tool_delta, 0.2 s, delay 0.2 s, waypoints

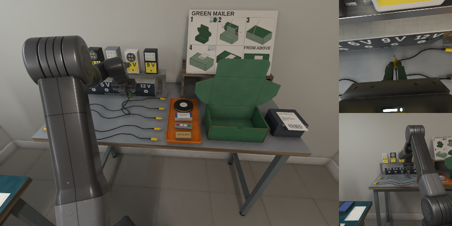R -221 489 762, 3 91 42, 100 0 -7, 11. Base. Head -47 39. Camera 536, 0 63 78, 100 0 0

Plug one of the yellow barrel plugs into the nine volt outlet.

R501499501500500500489 B501500500 E503499
